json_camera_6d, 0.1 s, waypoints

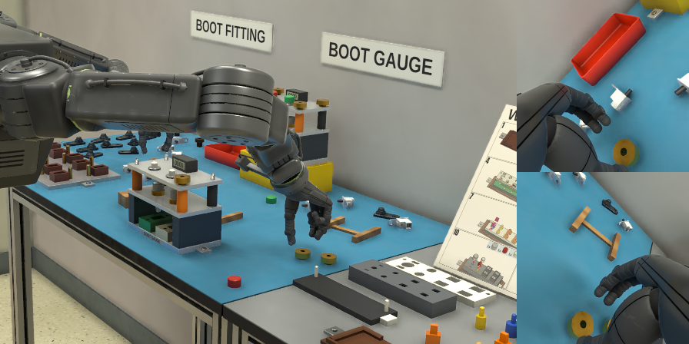R 80 111 1509, -3 96 27, 76 -15 63, 42, tips 13 12 105, 20 67 105, 5 66 105, -8 33 55, -18 33 50. L -249 -58 2077, -3 96 27, -82 13 -56, 42, tips 12 -12 104, 19 -66 105, 5 -67 105, -8 -34 55, -18 -33 50. Base. Camera 549, 4 -96 -27
{"right": {"position": [0.080, 0.111, 1.509], "rotation": [-0.649, -0.224, 0.727, 0.760, -0.147, 0.633], "gripper": 0.042, "thumb": [0.013, 0.012, 0.105], "index": [0.020, 0.067, 0.105], "middle": [0.005, 0.066, 0.105], "ring": [-0.008, 0.033, 0.055], "little": [-0.018, 0.033, 0.050]}, "left": {"position": [-0.249, -0.058, 2.077], "rotation": [0.576, 0.235, -0.783, -0.817, 0.128, -0.562], "gripper": 0.042, "thumb": [0.012, -0.012, 0.104], "index": [0.019, -0.066, 0.105], "middle": [0.005, -0.067, 0.105], "ring": [-0.008, -0.034, 0.055], "little": [-0.018, -0.033, 0.050]}, "base": [0.000, 0.000, 0.000]}

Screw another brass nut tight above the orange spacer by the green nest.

{"right": {"position": [0.079, 0.131, 1.515], "rotation": [-0.650, -0.222, 0.727, 0.760, -0.148, 0.633], "gripper": 0.042, "thumb": [0.013, 0.012, 0.105], "index": [0.020, 0.066, 0.105], "middle": [0.005, 0.066, 0.105], "ring": [-0.008, 0.034, 0.055], "little": [-0.018, 0.033, 0.050]}, "left": {"position": [-0.249, -0.058, 2.078], "rotation": [0.574, 0.235, -0.784, -0.818, 0.128, -0.561], "gripper": 0.042, "thumb": [0.012, -0.012, 0.104], "index": [0.019, -0.067, 0.105], "middle": [0.005, -0.067, 0.105], "ring": [-0.008, -0.034, 0.055], "little": [-0.018, -0.033, 0.048]}, "base": [0.000, 0.000, 0.000]}
